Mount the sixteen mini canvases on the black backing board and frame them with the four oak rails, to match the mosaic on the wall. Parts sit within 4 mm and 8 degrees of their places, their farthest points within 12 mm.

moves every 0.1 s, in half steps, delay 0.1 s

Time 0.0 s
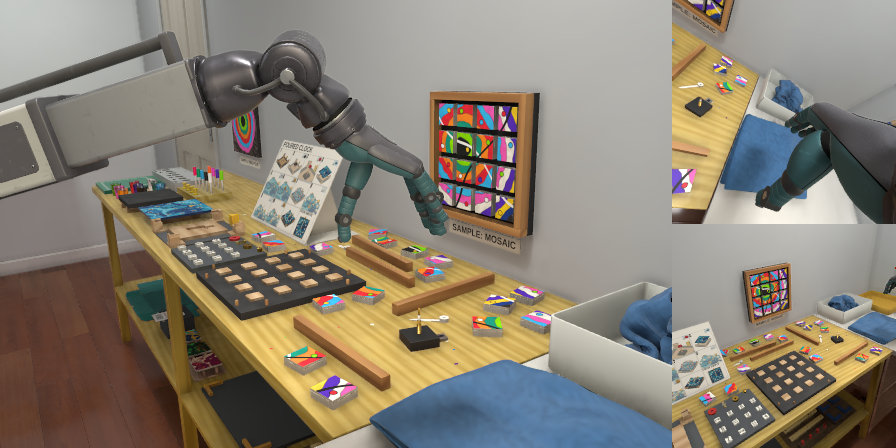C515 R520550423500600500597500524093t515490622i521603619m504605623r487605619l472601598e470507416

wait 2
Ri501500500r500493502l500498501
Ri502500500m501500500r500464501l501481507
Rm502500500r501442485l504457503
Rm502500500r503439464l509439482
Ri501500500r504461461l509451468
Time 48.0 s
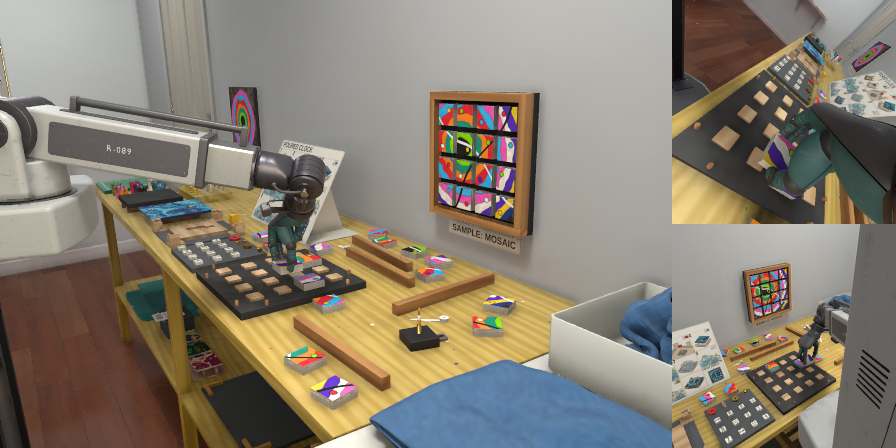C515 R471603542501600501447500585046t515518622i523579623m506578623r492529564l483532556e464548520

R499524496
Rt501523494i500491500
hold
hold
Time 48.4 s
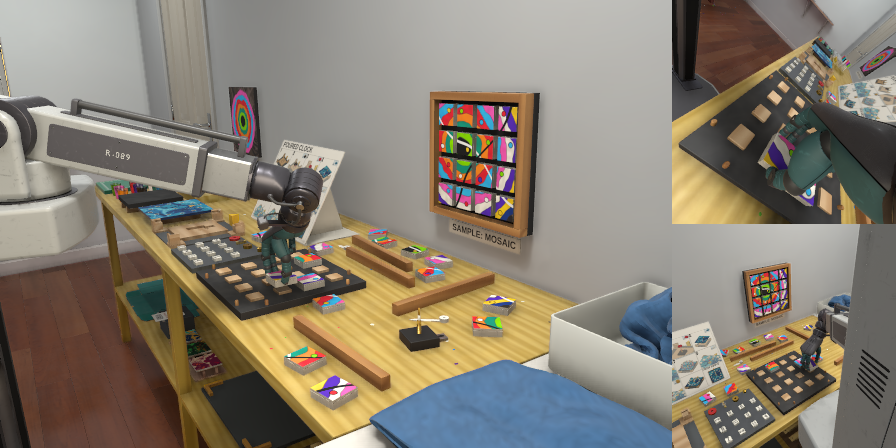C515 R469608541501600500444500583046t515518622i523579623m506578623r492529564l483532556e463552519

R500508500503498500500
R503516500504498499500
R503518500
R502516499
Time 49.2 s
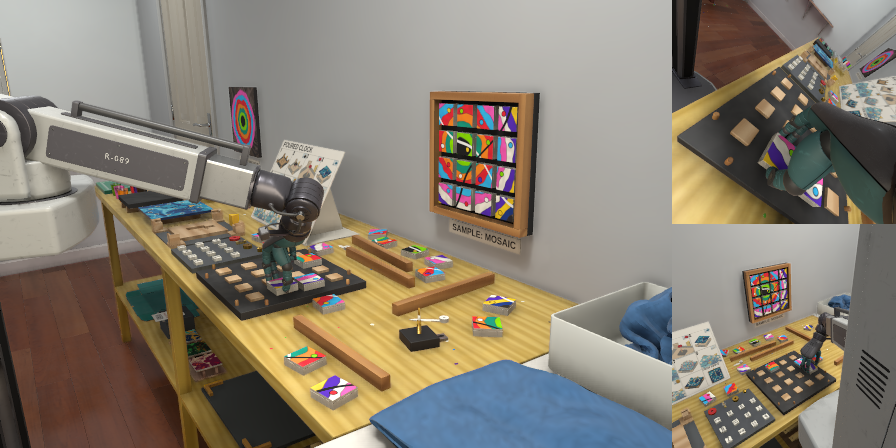C515 R469612541501600502444499583046t515518622i524579623m506578623r492529564l483532556e463556519

R502506499
R502504499
hold
hold
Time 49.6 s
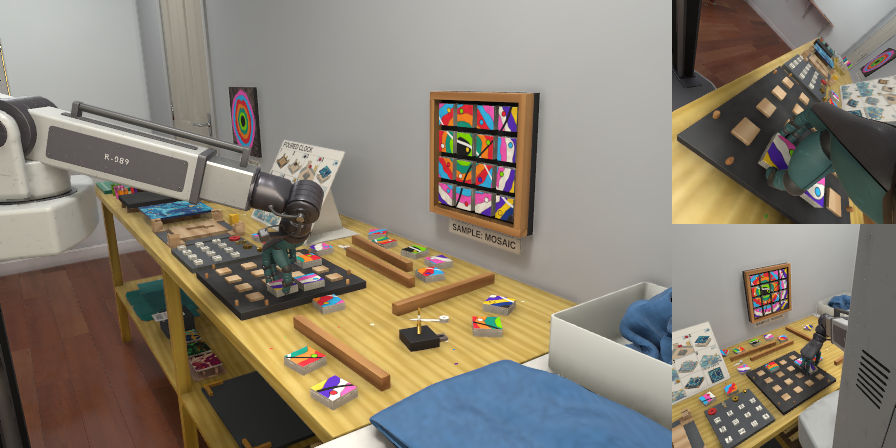C515 R469613541501600502444499583046t515518622i524579623m506578623r492529564l483532556e463557519

Rt500517496i500493499m500489497r500500499
R503500500t500506499i500498500m500496499
Rt500499500i500501500m500501500r499500500l499500500
R502498499r499500500l499500500
R502496499i500501500m500501500r500500499l501500500
R502492499t500499500i500501500m500501500r501500500l501500500
R502480499t500497500i500503500m500503500l501500501
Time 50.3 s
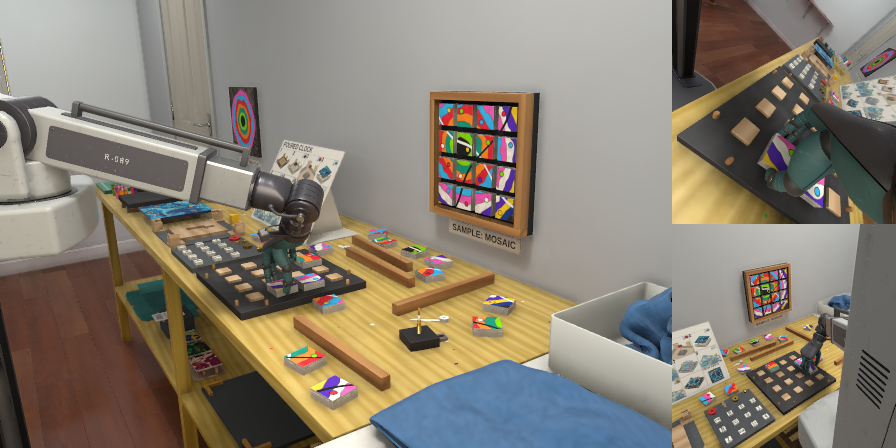C515 R469613541501600502444499583050t515515622i524581623m506580623r491528564l482531556e463556519

R500472503501500502500t500491500i500508500m500507500r500500503l500499504
R495476518503500505500i500509499m500507500r499501506l500499507
R491486533507500507500l500500506
R487496544509500509500i500502500r499502509l500501509
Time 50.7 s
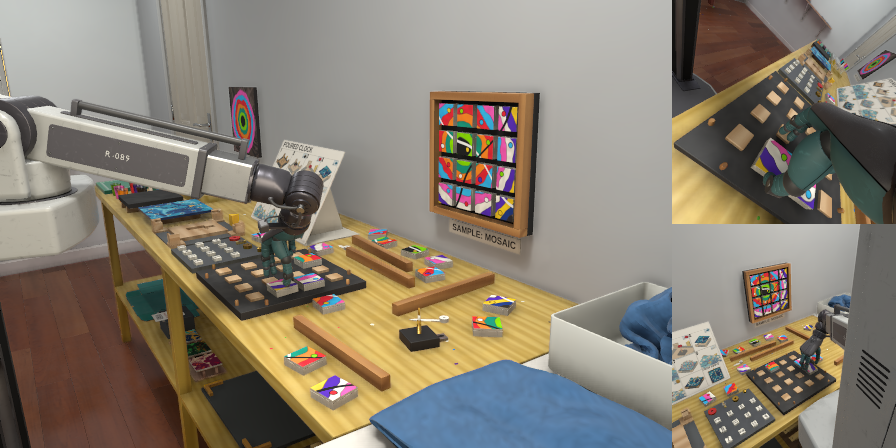C515 R469608543500600503444497583064t515509622i524588623m506586623r492529567l483531559e463553520

R485504545509500509500
R492510527i500498500r500502506l500501505
R499514508
R500518500l500501502
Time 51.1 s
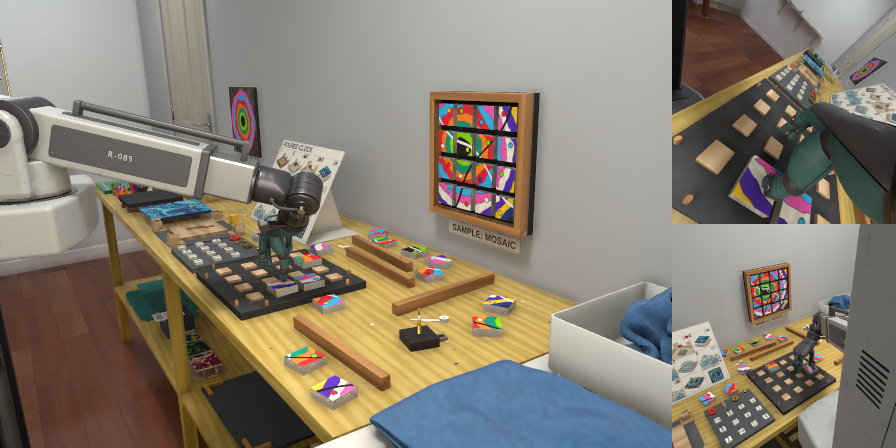C515 R466608551495600508444490582067t515507622i524590623m506588623r491531577l482531567e463555524

R502520499l500501503
R502524499501500502500
R500528500
R501528502t501499501
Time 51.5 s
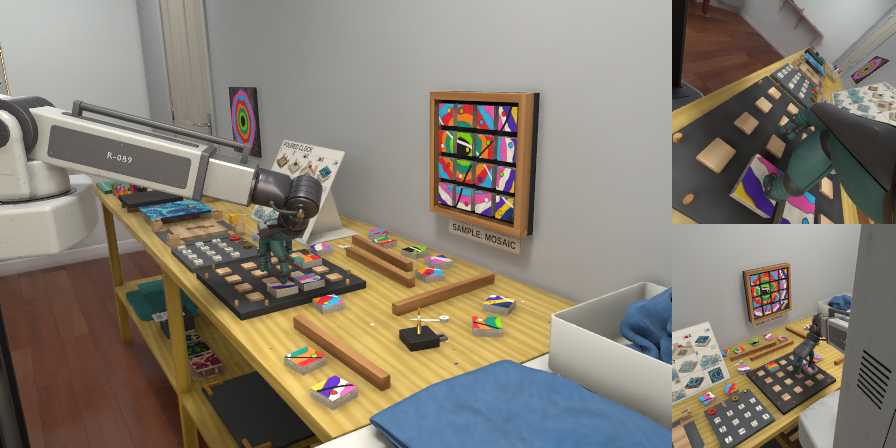C515 R466610551495600507444491582066t514508621i524588623m506588623r491532578l482532570e463556525

hold
hold
Rt501498501
R500522500t501495502i500501500m500502500
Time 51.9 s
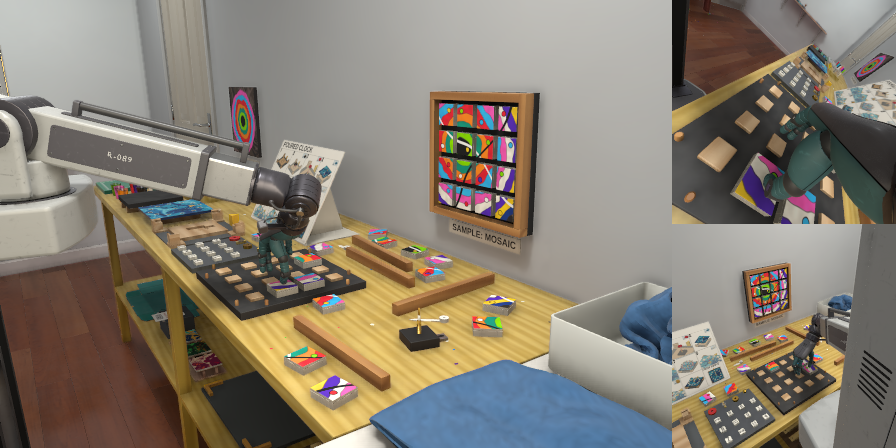C515 R466610551496600505444494582065t515508621i524588623m506588623r491532578l482532570e463556526

R501498502
R506470505509502506500t501494502i500501500
R527452525506514505500
R548450544501526504500t500501499
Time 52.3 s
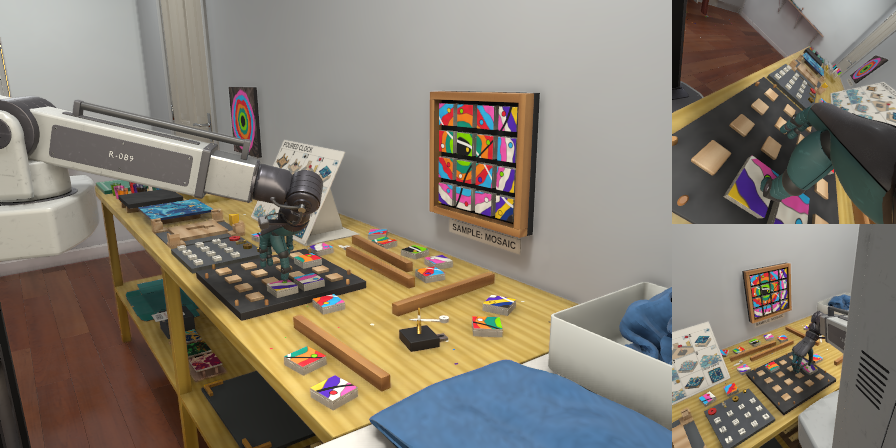C515 R467606552495600507445491583072t515503623i524590623m506590623r491532578l482532570e463554525

R564470560498532504500
R569488567498534504500
R570498568496536505500
R569502571498538504500
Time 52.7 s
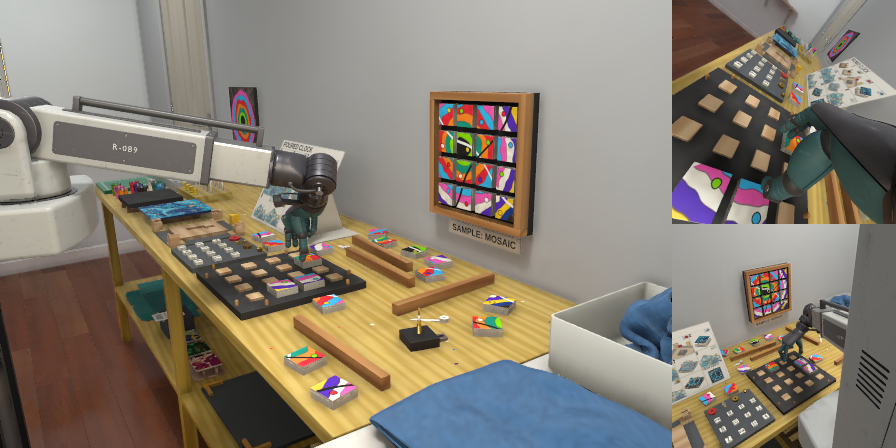C515 R482601567493600506470492595070t515505622i524590623m506590623r491532578l482532570e473549535

R568502569498538504500
R568500569498536504500
R567500570498536504500
R564500570498536504500
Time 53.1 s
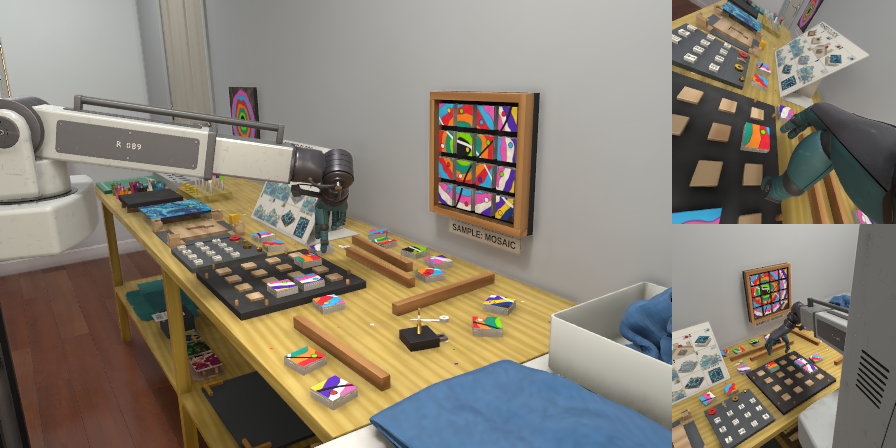C515 R494601580490599506493494600070t515505622i524590623m506590623r491532578l482532570e479549543

R564500570500538503500
R561500569500538503500
R559500571498536504500
R558500569498536504500
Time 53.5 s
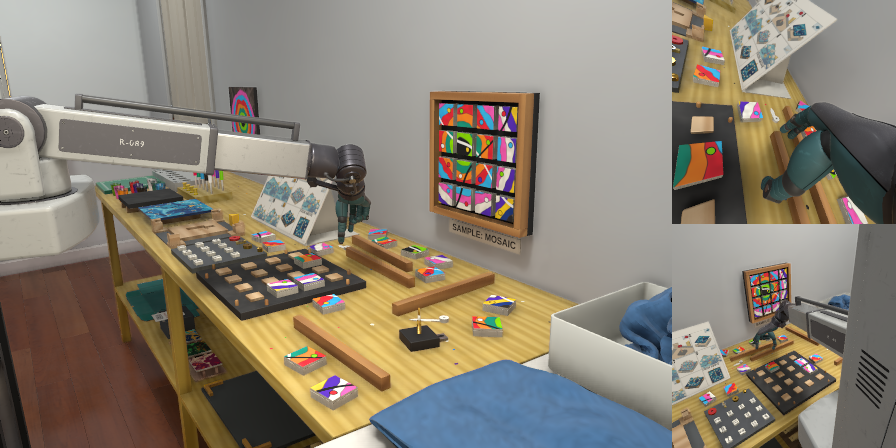C515 R507601596488599507520496598070t515505622i524590623m506590623r491532578l482532570e486549555

R558502569501538504500
R554500570502538503500
R552500571501536504500
R551500569501536504500
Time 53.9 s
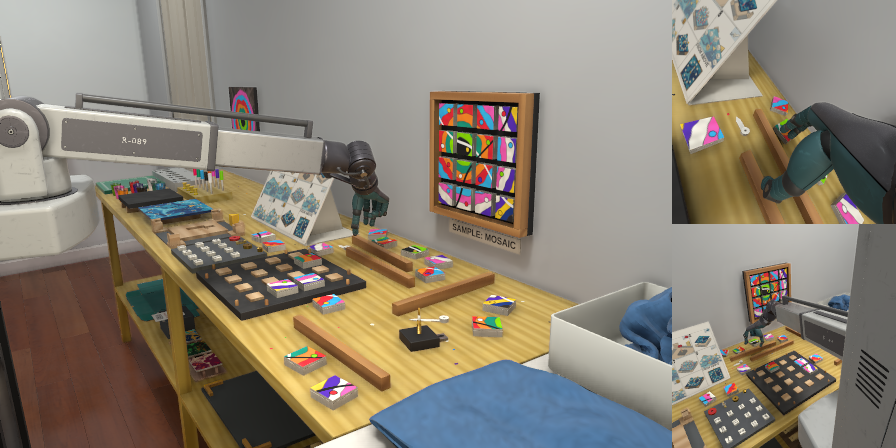C515 R519601611486598510546498589070t515505622i524590623m506590623r491532578l482532570e492549569

R549500570502536503500
R546502568502536503500
R540516564502534503500
R535532556502530503500
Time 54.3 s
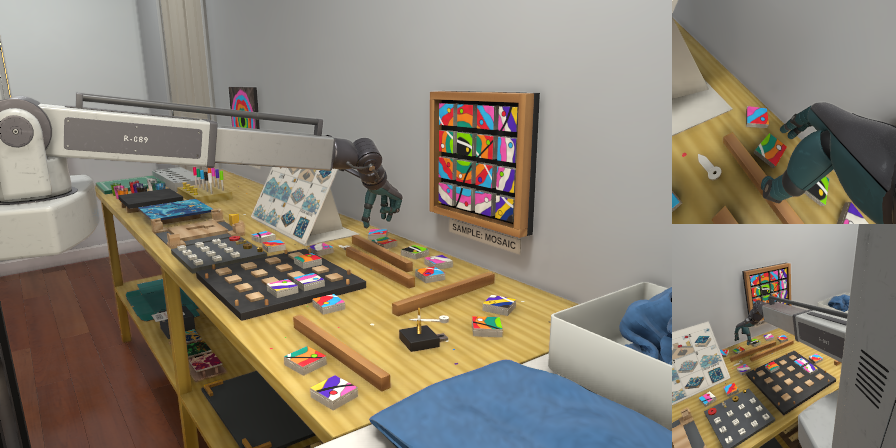C515 R529602626485598514567500574070t515505622i524590623m506590623r491532578l482532570e497550583

R524542537501520502500
R513540518500512500500
R503524505
hold
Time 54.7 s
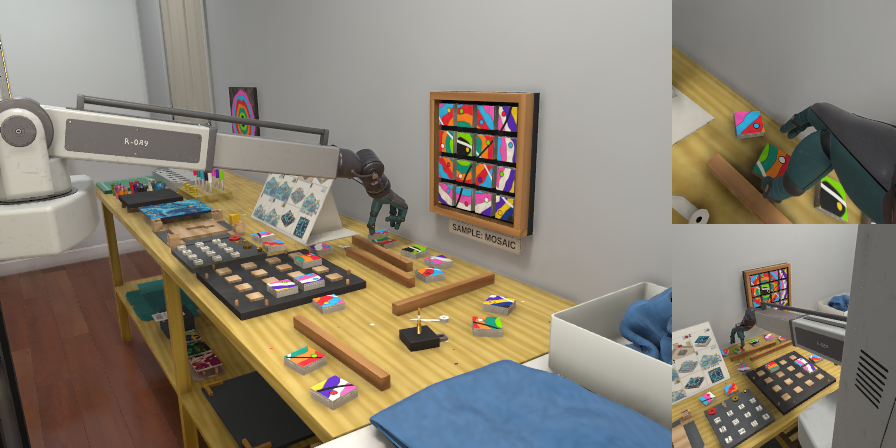C515 R533610633485597517577501564070t515505622i524590623m506590623r491532578l482532570e499557592

R500500497
hold
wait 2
R504512495t500503500i500494500m500496500
R506524491t500505500i500493500m500495500
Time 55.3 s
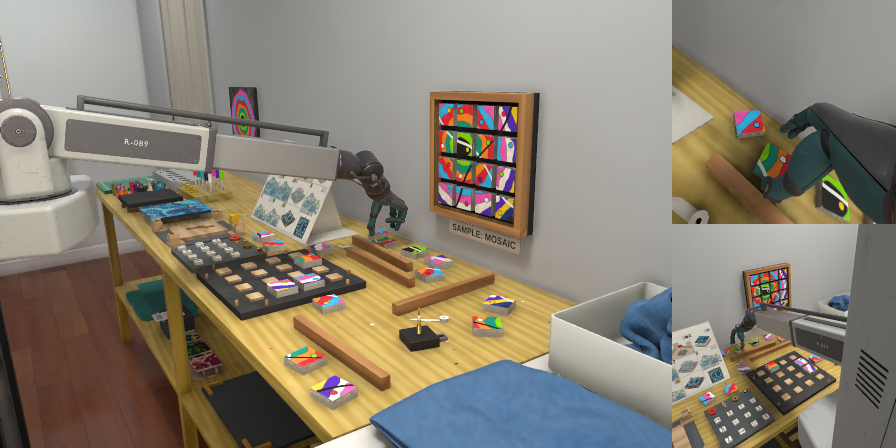C515 R533610633485597517577500564070t515505622i524590623m506590623r491532578l482532570e499558593

R504528492i500493500m500495500
R501526494t499504500i500493500m500495500
R500522497i500493500m500495500
R500516500t500502500i500494500m500495500
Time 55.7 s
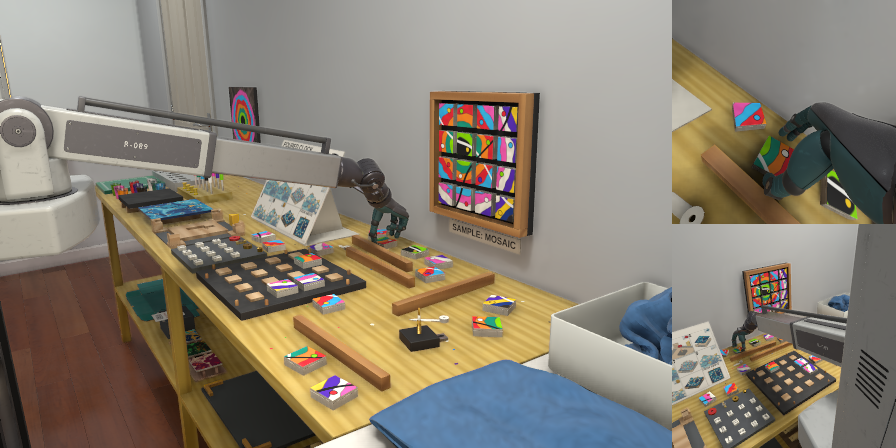C515 R533616632485597517577500564057t515510622i524580623m506583623r491532578l482532570e500564592

R500508500t500503500i500495500m500495500
Rt500504500i500495500m500495500
Rt500499500i500501500m500495500
Rt500499500m500495500
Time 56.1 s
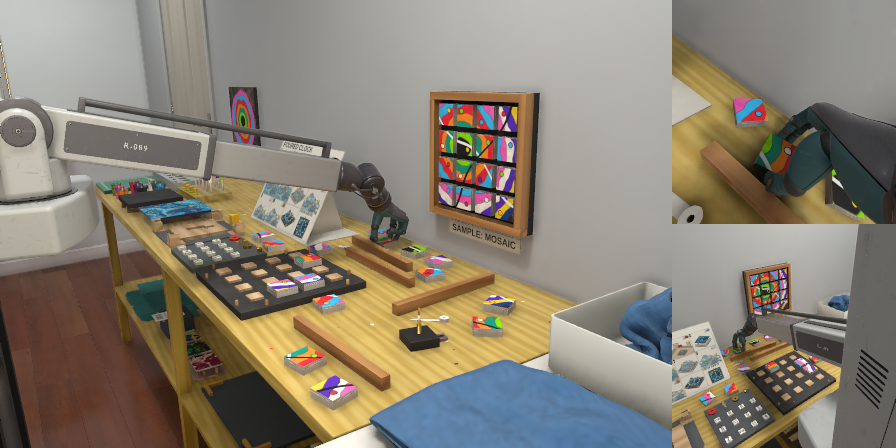C515 R533618632485597517577500564050t515512622i524576623m506578623r491532578l482532570e500565592

Rt500501500i499500500m501500500
Rt500513499i499495500m500497499r500499498l500500499
Rt501522496i499490499m500493498r500499496l501499496
Rt502527494i499487499m499488497
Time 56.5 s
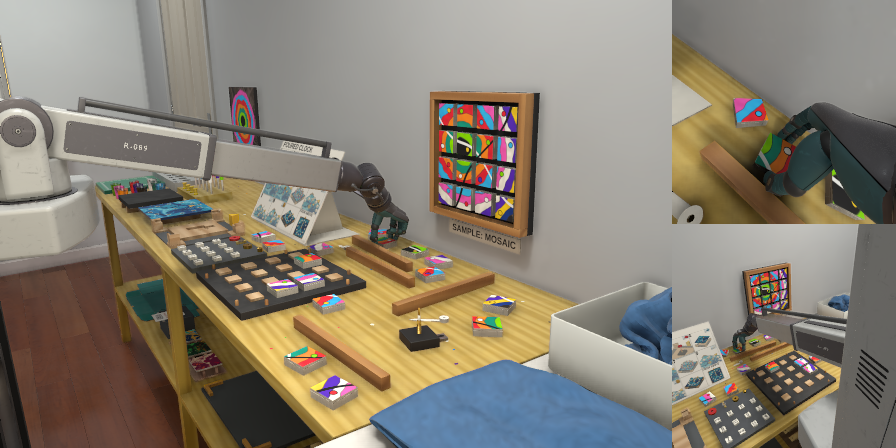C515 R533618632485597517577500564048t515513622i523576623m506576623r491531578l482532569e500565592

Rt502525494i499487498m499487496r500499496l502499496
Rt502525494i499485498m499486496r500499496l501500496
Rr500499496l501500496
R500496497r500499496l501499496
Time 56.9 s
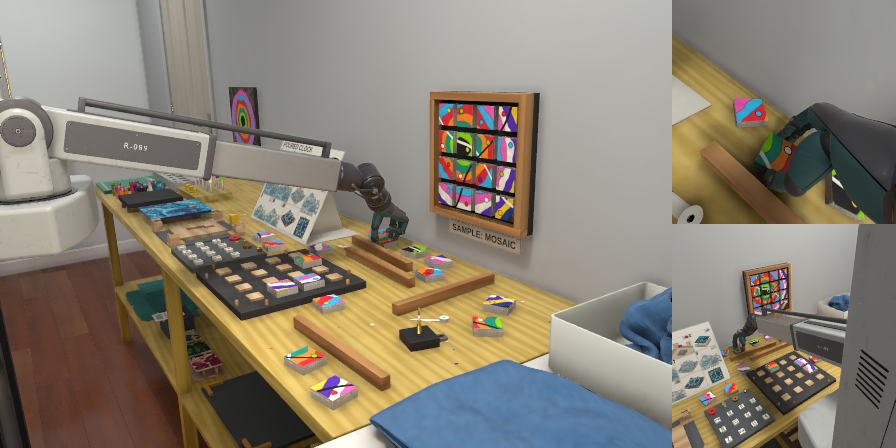C515 R533618632485597517577500564046t515515622i524575623m506576623r492530573l483531563e500565592

R500474497r500499496l501500496
R502446496502502499500
R505424479502510499500r500499496l500500497
R508418460500518500500
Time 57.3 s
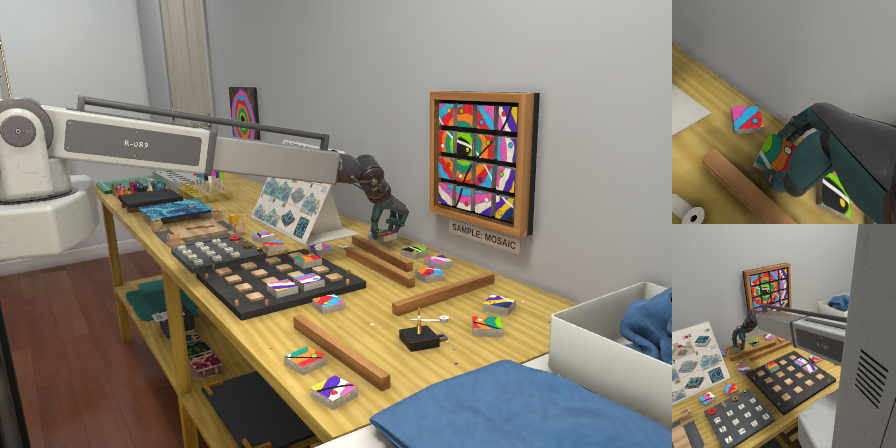C515 R534610632486597518578500563046t515514622i524575623m506576623r492529569l484531559e499560591

R509440440500526500500r500500496l500500498
R508470428500534500500
R508488421500536500500r500500496
R506496418500536500500
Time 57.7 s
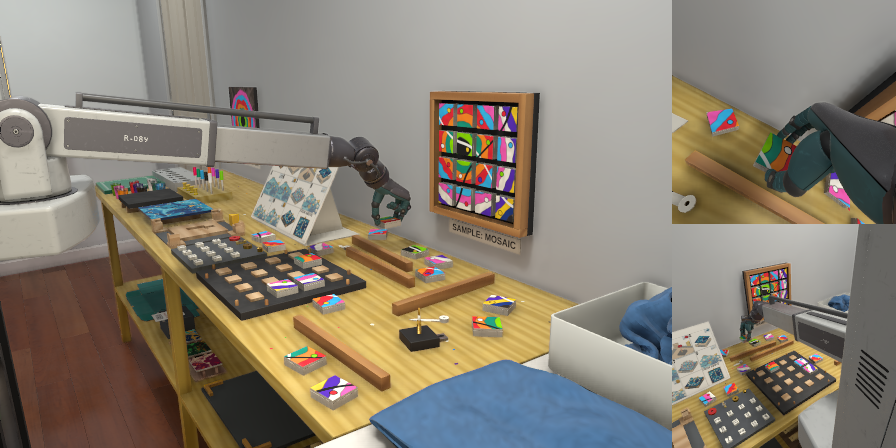C515 R535599619490597520589499545046t515514622i524575623m506576623r492529566l483531557e495549583

R503500417500536500500
R500502417500538500500
R496500415500538500500
R493500414498536501500
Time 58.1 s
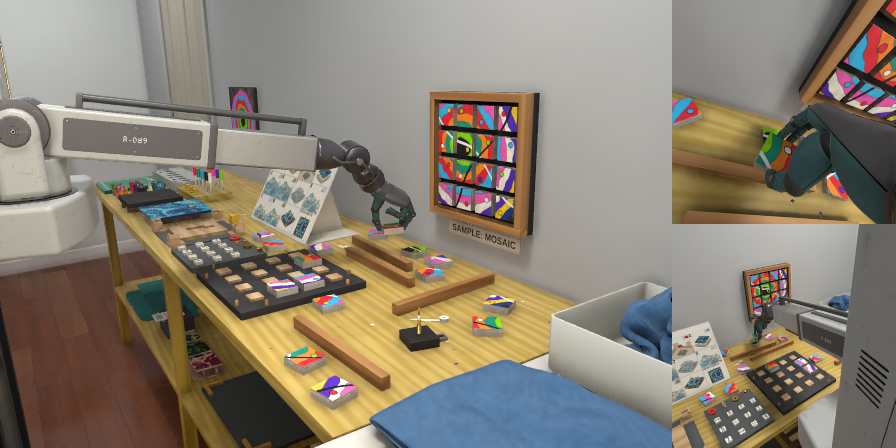C515 R536599601496597523598499519046t515514622i524575623m506576623r492528565l483531556e489548572

R491500414498536501500
R488502413498536501500
R485502413498536501500
R481502413500538500500
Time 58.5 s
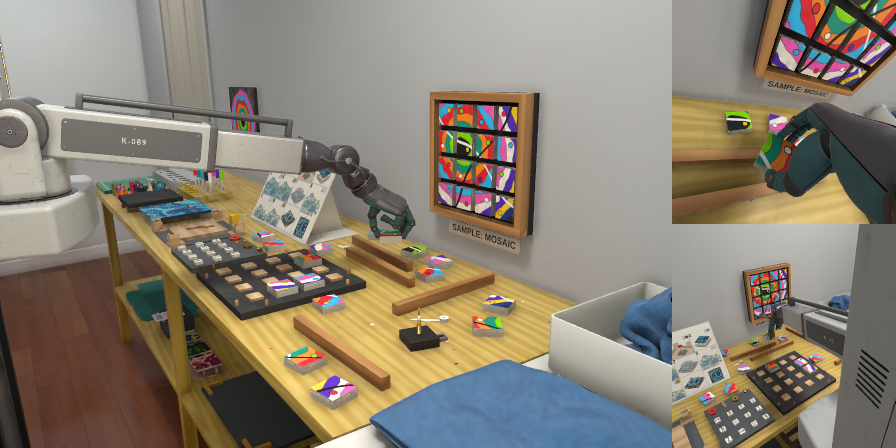C515 R534599582502597523600500492046t515514622i524575623m506576623r492528565l483531556e482548562

R478502413500538500500
R473502414498536501500
R470502416498536501500
R467502415498538501500
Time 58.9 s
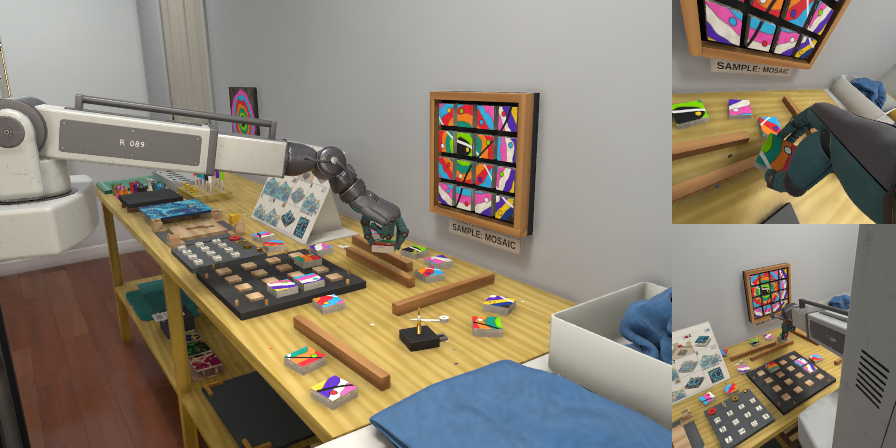C515 R528599561509597522592500462046t515514622i524575623m506576623r492528565l483531556e472548551

R463500416498538501500
R461500417498536501500
R458502419498536501500
R454502420498538501500
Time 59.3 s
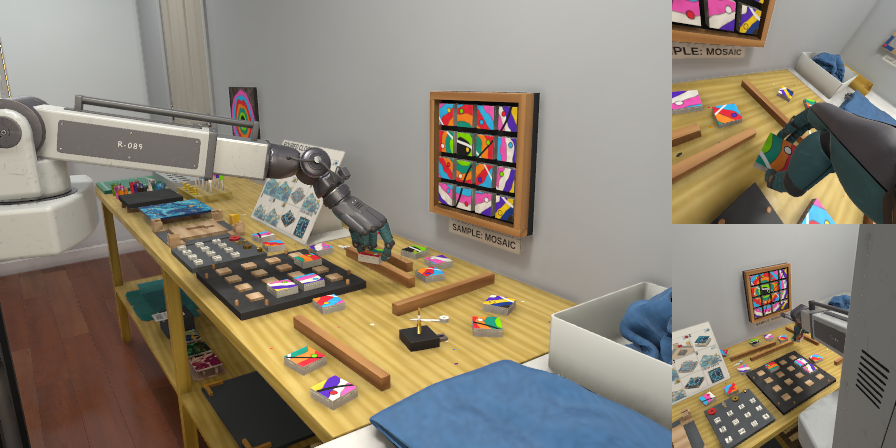C515 R521599546514597519581500441046t515514622i524575623m506576623r492528565l483531556e466547545

R454502425498536501500
R454502432498532501500
R462502446498526501500
R471502462498520501500
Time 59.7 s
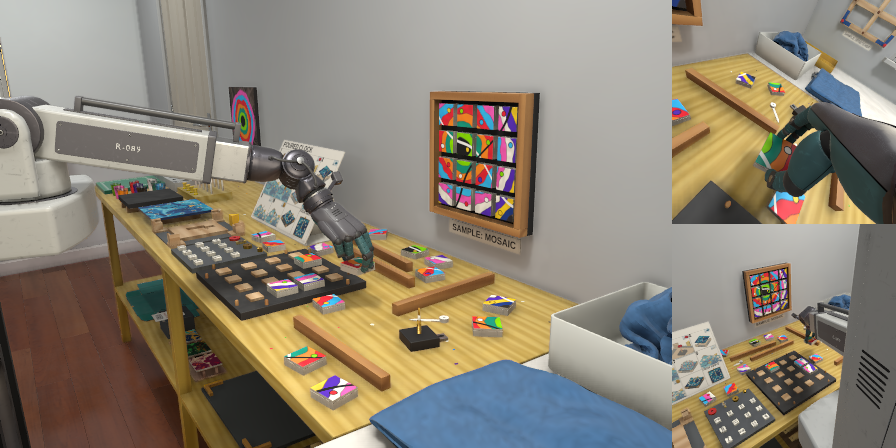C515 R511599530519597515563500423046t515514622i524575623m506576623r492528565l483531556e458547538

R485502479498512501500
hold
hold
hold
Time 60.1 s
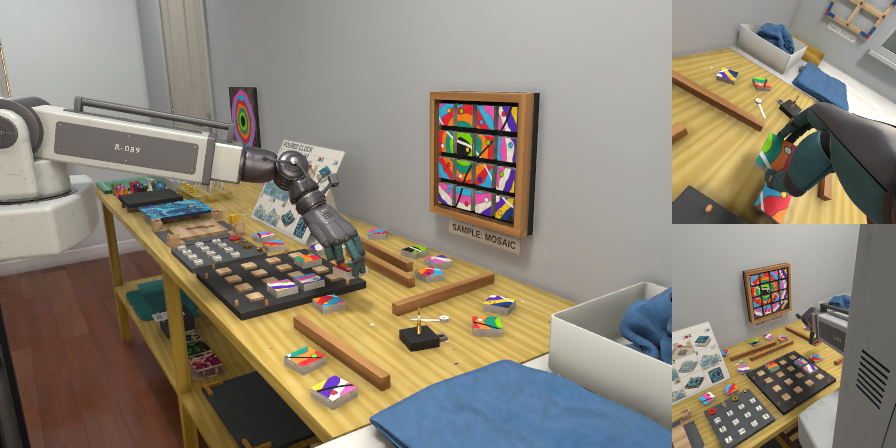C515 R508599526519597513557499418046t515514622i524575623m506576623r492528565l483531556e455547536

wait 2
R500502500
hold
R503502500
hold
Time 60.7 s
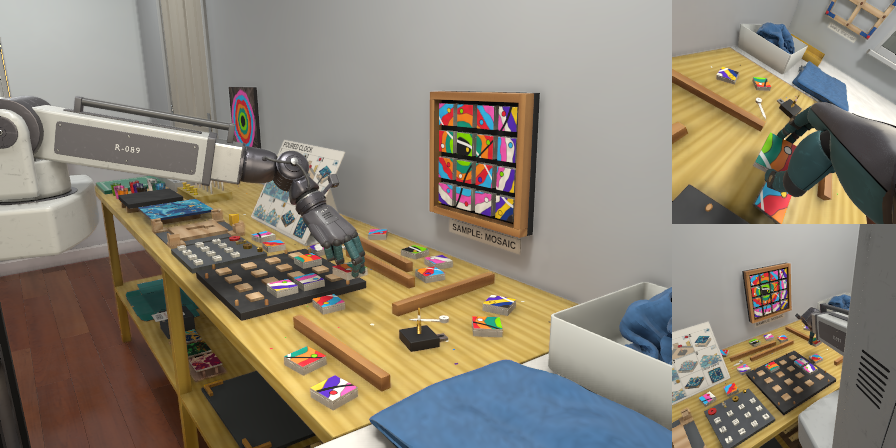C515 R508600526519597513557499418046t515514622i524575623m506576623r492528565l483531556e455547536

hold
hold
B499502500
B498507500
B497513500
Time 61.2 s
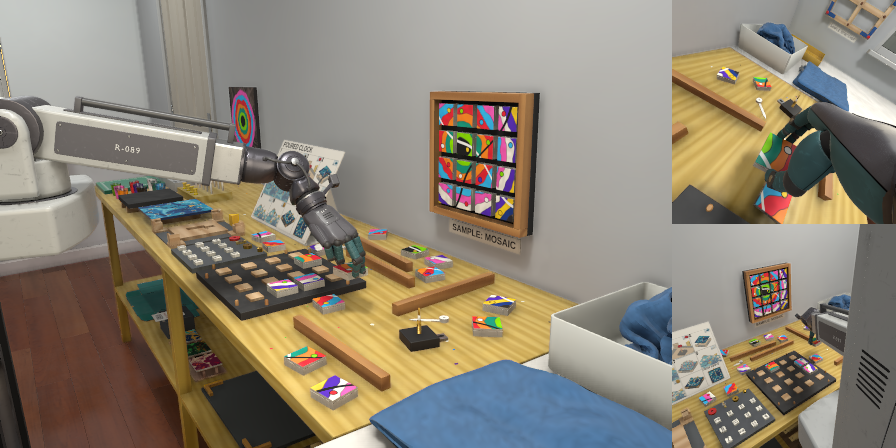C515 R508600527519597513557499418046t515514622i524575623m506576623r492528565l483531556e455547537

B495518500
B494523500
B492529500
B491534500
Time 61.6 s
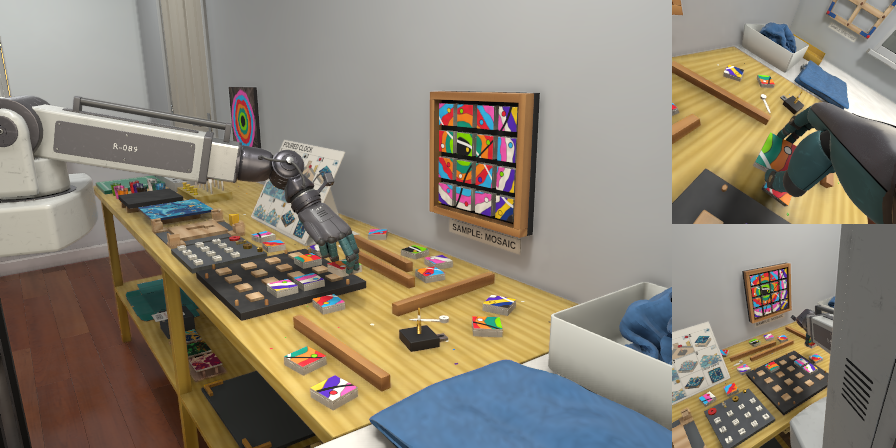C515 R504600533519597513557499418046t515514622i524575623m506576623r492528565l483531556e451547543

B490538500
B489541500
B487545500
Rt501525494m500487497 B486549500
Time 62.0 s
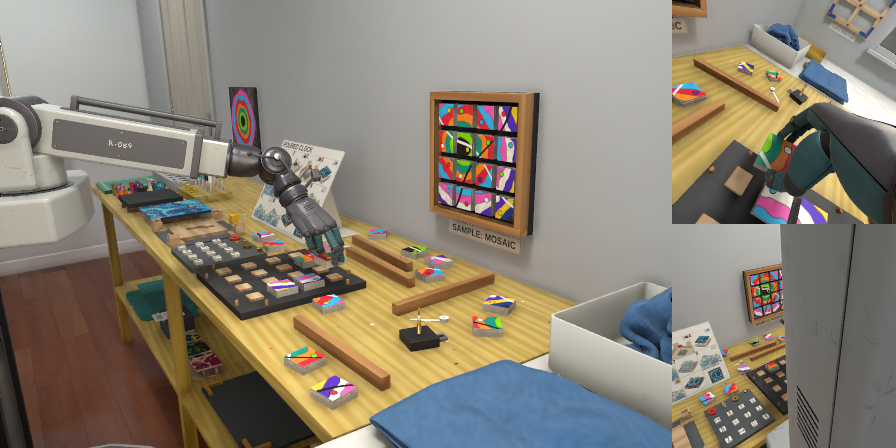C515 R496600548519597513557499418046t515514622i524575623m506576623r492528565l483531556e443547558

B486553499
B486555499
B485557500
B484558500
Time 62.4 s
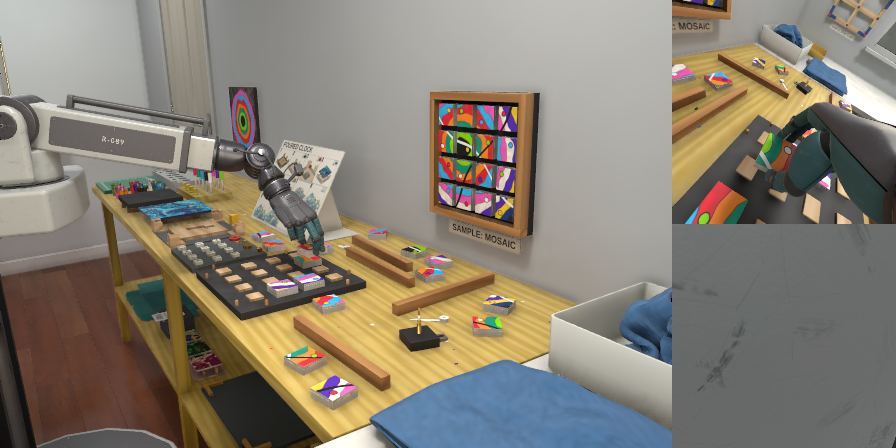C515 R485600568519597513557499418046t514514622i524575623m506576623r492528565l483531556e432547578

B484559500
B484560500
B484560500
B484559500
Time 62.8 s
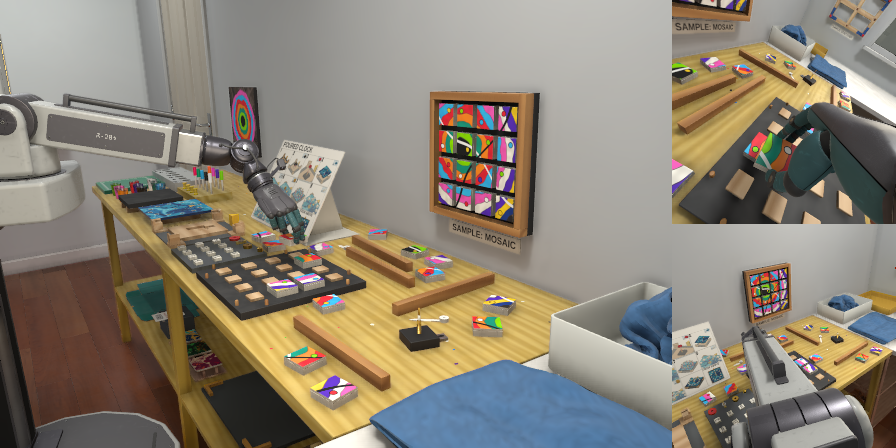C515 R472600591519597513557499418046t514514622i524575623m506576623r492528565l483531556e419547601

B484558500
B484557500
B485555499
B486552499
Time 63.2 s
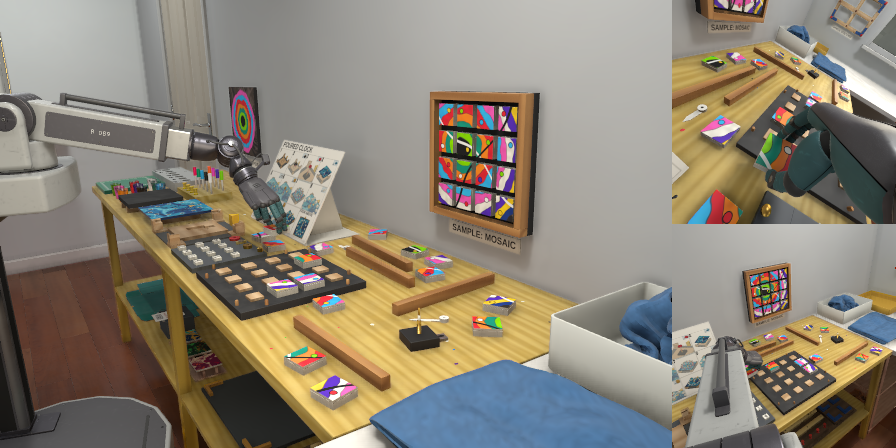C515 R459600614519597513557499418046t514514622i524575623m506576623r492528565l483531556e406547624

B487549500
B488546500
Rt503526494 B489542500
B489538500
